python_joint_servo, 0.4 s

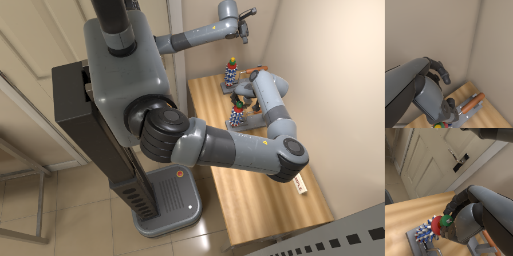R joints 66 38 -83 99 104 -49 -59, 439 47 216, 1 2 -100, -48 88 1, 21, tips 16 28 123, 25 66 125, 6 65 124, -13 40 60. L joints 6 26 -10 114 3 -90 99, 566 314 300, 35 -35 -87, -33 -91 23, 17, tips 17 -23 108, 26 -69 109, 6 -44 75, -13 -40 66. Torso joints 932. Base. Camera 72 -495 1129, 13 47 -87, 95 -30 -2
right.servo_j([1.146, 0.668, -1.454, 1.722, 1.818, -0.860, -1.035])
right.gripper.move(0.021)
right.move_thumb(0.016, 0.028, 0.123)
right.move_index(0.025, 0.066, 0.125)
right.move_middle(0.006, 0.065, 0.124)
right.move_ring(-0.013, 0.040, 0.060)
left.servo_j([0.098, 0.447, -0.176, 1.984, 0.050, -1.564, 1.722])
left.gripper.move(0.017)
left.move_thumb(0.017, -0.023, 0.108)
left.move_index(0.026, -0.069, 0.109)
left.move_middle(0.006, -0.044, 0.075)
left.move_ring(-0.013, -0.040, 0.066)
torso.move(0.932)
base.move(0.000, 0.000, 0.000)

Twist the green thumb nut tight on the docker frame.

right.servo_j([1.015, 0.807, -1.517, 1.974, 1.074, -0.589, 0.005])
right.gripper.move(0.007)
right.move_thumb(0.018, 0.041, 0.120)
right.move_index(0.024, 0.060, 0.123)
right.move_middle(0.006, 0.060, 0.123)
right.move_ring(-0.013, 0.041, 0.058)
left.servo_j([0.098, 0.447, -0.177, 1.986, 0.048, -1.565, 1.723])
left.move_index(0.027, -0.069, 0.109)
base.move(0.000, 0.000, 0.001)
